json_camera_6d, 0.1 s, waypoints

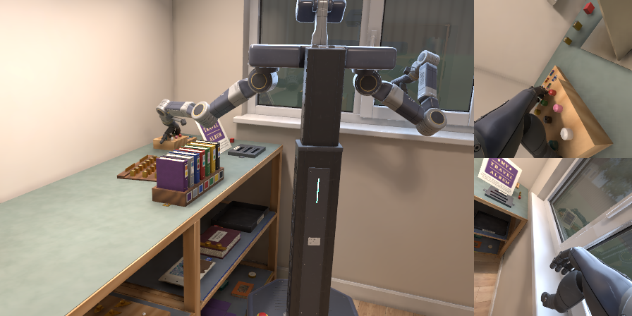R 733 -263 2047, -1 91 41, -60 -33 73, 50, tips 15 14 124, 21 79 125, 4 79 125, -13 80 122, -27 82 109. L -351 -93 2310, -30 85 44, -39 31 -87, 96, tips 12 36 107, 21 -124 112, 4 -124 115, -13 -122 112, -29 -117 92. Base. Camera 590, 2 -96 -28
{"right": {"position": [0.733, -0.263, 2.047], "rotation": [-0.803, 0.232, -0.549, -0.596, -0.335, 0.730], "gripper": 0.050, "thumb": [0.015, 0.014, 0.124], "index": [0.021, 0.079, 0.125], "middle": [0.004, 0.079, 0.125], "ring": [-0.013, 0.080, 0.122], "little": [-0.027, 0.082, 0.109]}, "left": {"position": [-0.351, -0.093, 2.310], "rotation": [0.872, 0.431, -0.232, -0.385, 0.310, -0.869], "gripper": 0.096, "thumb": [0.012, 0.036, 0.107], "index": [0.021, -0.124, 0.112], "middle": [0.004, -0.124, 0.115], "ring": [-0.013, -0.122, 0.112], "little": [-0.029, -0.117, 0.092]}, "base": [0.000, 0.000, 0.000]}

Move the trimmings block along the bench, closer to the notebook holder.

{"right": {"position": [0.731, -0.264, 2.048], "rotation": [-0.798, 0.234, -0.555, -0.602, -0.332, 0.726], "gripper": 0.050, "thumb": [0.015, 0.014, 0.124], "index": [0.021, 0.080, 0.125], "middle": [0.004, 0.079, 0.125], "ring": [-0.013, 0.081, 0.121], "little": [-0.027, 0.082, 0.109]}, "left": {"position": [-0.349, -0.085, 2.313], "rotation": [0.873, 0.430, -0.229, -0.386, 0.322, -0.865], "gripper": 0.096, "thumb": [0.015, 0.028, 0.113], "index": [0.021, -0.123, 0.112], "middle": [0.004, -0.126, 0.112], "ring": [-0.013, -0.121, 0.113], "little": [-0.029, -0.118, 0.092]}, "base": [0.001, 0.000, 0.000]}
